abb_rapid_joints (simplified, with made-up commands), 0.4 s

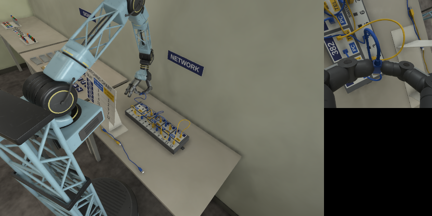R joints 12 55 13 98 -20 58 -127, 615 -57 238, -46 -8 -88, -69 66 30, 8, tips 0 -18 157, 30 94 176, 0 13 159, -30 99 175. Torso joints 772. Base. Camera -250 -558 1050, 68 26 -69, 41 -91 6
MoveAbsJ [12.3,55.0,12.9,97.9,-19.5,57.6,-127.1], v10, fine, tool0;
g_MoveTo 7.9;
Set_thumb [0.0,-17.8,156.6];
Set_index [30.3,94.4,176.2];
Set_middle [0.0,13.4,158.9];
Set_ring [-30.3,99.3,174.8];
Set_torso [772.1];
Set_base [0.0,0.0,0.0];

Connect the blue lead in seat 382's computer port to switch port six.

MoveAbsJ [0.5,55.0,0.6,104.2,-32.9,60.7,-113.4], v300, fine, tool0;
g_MoveTo 0.0;
Set_thumb [0.0,-3.9,149.0];
Set_index [30.3,94.2,176.7];
Set_middle [0.0,-10.8,143.6];
Set_ring [-30.3,98.1,175.4];
